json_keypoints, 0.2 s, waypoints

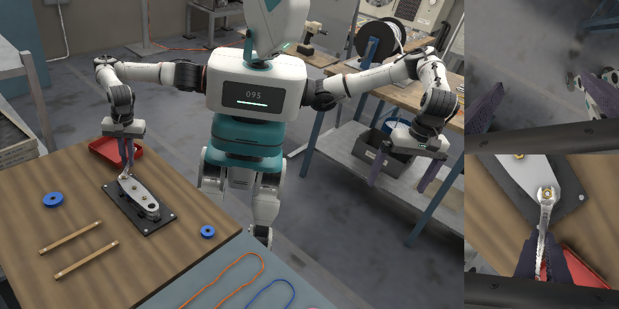R 272 -397 69, 0 0 -100, 10 -99 0, 13. L 399 429 242, 0 0 -100, 0 -100 0, 128. Base. Camera 1155 -7 845, -79 -3 -61, -11 99 9
{"right": {"points": [272.6, -396.8, 189.1, 270.6, -380.2, 69.2, 273.9, -413.0, 69.1]}, "left": {"points": [398.4, 428.5, 361.7, 398.6, 354.6, 241.6, 398.4, 502.6, 241.7]}, "base": [0.0, 0.0, 0.000]}

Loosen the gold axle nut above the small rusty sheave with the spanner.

{"right": {"points": [274.4, -405.7, 190.1, 272.7, -395.4, 70.2, 277.3, -414.9, 70.1]}, "left": {"points": [398.4, 428.7, 361.6, 398.6, 354.7, 241.6, 398.4, 502.7, 241.6]}, "base": [0.1, 0.1, 0.000]}
